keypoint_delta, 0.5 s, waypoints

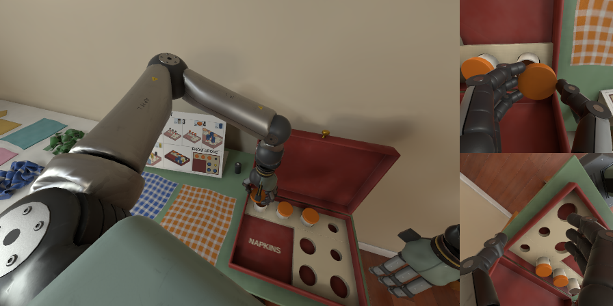R 425 512 85, 1 100 2, -86 1 -51, 85, tips 0 -52 145, 23 50 147, 0 50 147, -23 50 147. L 109 562 324, -1 100 0, -92 -1 40, 52, tips 0 37 145, 23 -24 146, 0 -33 147, -23 -25 147. Base. Head 32 46. Camera 682, 0 72 70, 100 0 0

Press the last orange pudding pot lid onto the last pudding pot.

R500500500504500503496500499t500500500i500500500m500500500r500500500 L520510497514500494487499506t500484497i500508498m500510498r500510498 B500500500 E499500
